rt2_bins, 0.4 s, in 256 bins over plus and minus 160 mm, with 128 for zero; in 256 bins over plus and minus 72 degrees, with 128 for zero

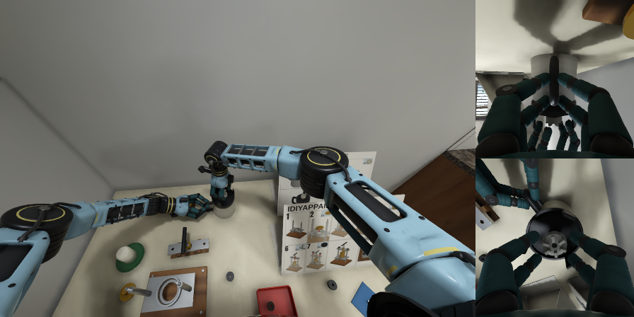R 510 20 152, 0 0 -100, 90 -43 0, 39, tips 19 -27 131, 19 27 131, -19 27 131, -19 -27 131. L 496 106 67, 15 -85 -50, 98 17 0, 6, tips 19 10 130, 19 -12 130, -19 -12 130, -19 11 130. Base. Head -6 46. Camera 136 -7 735, 69 -7 -72, -10 -99 0

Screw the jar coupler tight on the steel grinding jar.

0 128 127 121 128 128 207 173 128 130 128 128 126 128 128 125 128 128 130 128 128 128 128 128 128 128 255 128 128 128 128 128 128 128 128 128 128 128 128 128 128 128 128 128
